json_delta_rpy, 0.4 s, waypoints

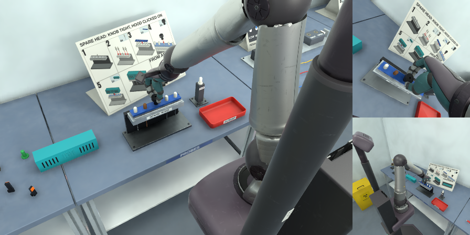R 500 80 1030, 0 0 -100, 100 4 0, 20, tips 15 27 124, 24 63 125, 7 62 125, -10 43 56, -22 42 51. Base. Camera -160 380 1657, 61 -35 -71, -49 -87 1

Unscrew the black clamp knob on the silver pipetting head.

{"arm": {"position": {"x": -0.9, "y": 0.7, "z": -0.1}, "rotation": {"roll": 0.4, "pitch": 0.2, "yaw": 16.9}, "grip": 0.06, "thumb": {"thumb_x": 2.1, "thumb_y": 25.0, "thumb_z": -8.2}, "index": {"index_x": -1.7, "index_y": -12.7, "index_z": -4.1}, "middle": {"middle_x": -0.6, "middle_y": -11.3, "middle_z": -4.9}, "ring": {"ring_x": -0.2, "ring_y": 0.4, "ring_z": -0.3}, "little": {"little_x": 0.8, "little_y": -0.1, "little_z": -0.2}}, "base": {"forward": 0.1, "left": 0.2, "turn_left": 0.0}}
